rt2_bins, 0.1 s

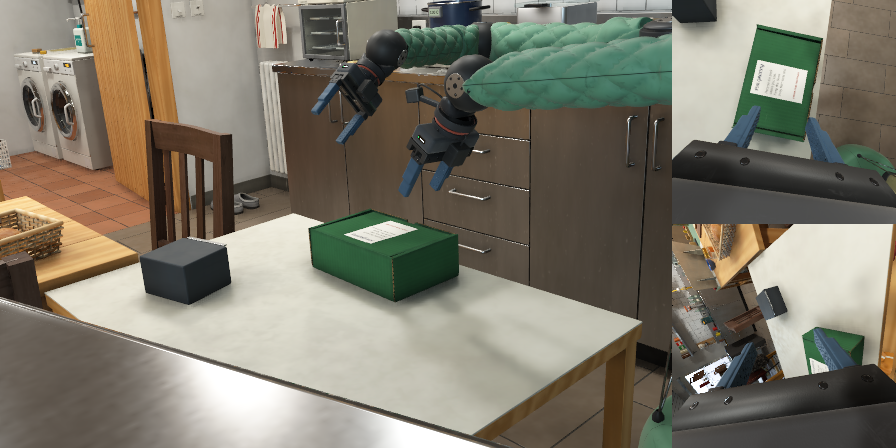R 729 -576 244, 78 8 -62, -61 -6 -79, 80. L 745 -264 177, 13 -50 -86, -99 -9 -9, 64. Camera 1503 698 529, -49 -81 -32, -84 54 -8

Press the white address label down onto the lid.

0 128 128 128 128 128 128 69 125 146 137 129 127 128 93
